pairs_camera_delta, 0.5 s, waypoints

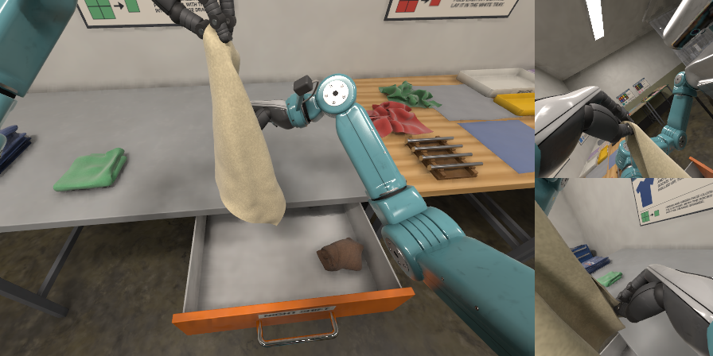R -78 -70 462, -69 72 3, -58 -58 57, 0, tips 15 37 124, 21 48 125, 5 45 125. L -54 -174 272, 63 70 35, -73 37 57, 0, tips 16 -40 124, 22 -50 125, 4 -43 124. Base. Head -6 46. Camera 1293, 0 -70 -72

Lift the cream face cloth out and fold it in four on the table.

R: position x=+0 y=+1 z=+1 rotation rx=-0.1 ry=-0.1 rz=-0.1 thumb thumb_x=+5 thumb_y=+39 thumb_z=-22 index index_x=-3 index_y=-25 index_z=-15 middle middle_x=+1 middle_y=-12 middle_z=-8 | L: position x=+0 y=+1 z=+1 rotation rx=+0.0 ry=+0.1 rz=+0.0 thumb thumb_x=+5 thumb_y=-38 thumb_z=-22 index index_x=-4 index_y=+27 index_z=-15 middle middle_x=+2 middle_y=+10 middle_z=-7 | base forward=+0 left=+0 turn_left=+0.0 | head pan=-0.1 tilt=+0.1
